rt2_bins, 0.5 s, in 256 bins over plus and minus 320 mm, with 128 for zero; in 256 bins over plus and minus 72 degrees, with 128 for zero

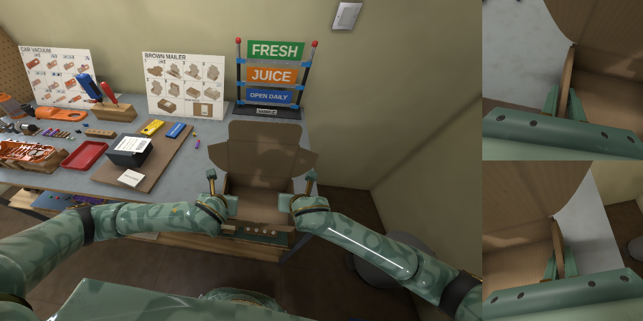R 445 -118 817, 61 2 -79, 3 -100 0, 9. L 411 106 822, 61 2 -79, 2 -100 -1, 19. Base. Head 8 50. Camera 155 11 1336, 64 9 -77, 14 -99 0

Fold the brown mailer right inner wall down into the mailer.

0 128 128 128 128 128 128 254 139 128 126 128 128 129 212 128 128 128 128 128
